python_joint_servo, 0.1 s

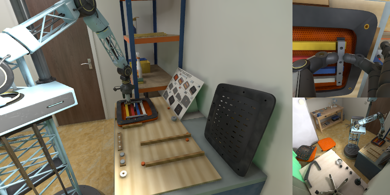R joints -97 57 -2 97 13 23 -57, -23 701 46, -7 7 -100, -77 63 10, 9, tips 0 -18 158, 30 101 173, 0 14 160, -30 100 174. Torso joints 688. Base. Camera 798 -8 588, -60 68 -43, 77 64 -5
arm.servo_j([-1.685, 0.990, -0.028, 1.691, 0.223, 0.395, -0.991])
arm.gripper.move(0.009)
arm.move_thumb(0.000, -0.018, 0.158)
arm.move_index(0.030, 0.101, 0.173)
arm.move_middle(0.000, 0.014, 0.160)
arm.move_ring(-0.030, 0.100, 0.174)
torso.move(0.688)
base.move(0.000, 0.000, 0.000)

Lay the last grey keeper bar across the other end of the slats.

arm.servo_j([-1.684, 0.992, -0.028, 1.692, 0.223, 0.394, -0.991])
arm.gripper.move(0.000)
arm.move_thumb(0.000, -0.015, 0.156)
arm.move_middle(0.000, 0.008, 0.157)
